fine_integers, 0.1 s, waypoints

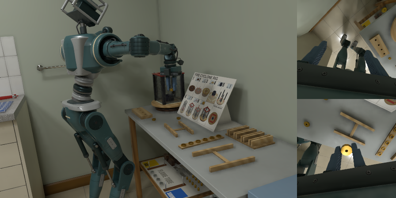R 289 -437 983, 0 -1 -100, 22 -98 1, 25. L 359 266 1133, 0 0 -100, 30 -95 0, 91. Base. Camera -680 -1391 1251, 62 75 -23, 75 -65 -8
28904,-43702,98285,31162,3466,0,2501,35893,26562,113310,-31011,-4796,-46,9065,0,0,0

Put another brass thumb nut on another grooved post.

31133,-36553,99705,31223,3513,32,37,35907,26562,113306,-31058,-4790,-25,9065,23,51,-6
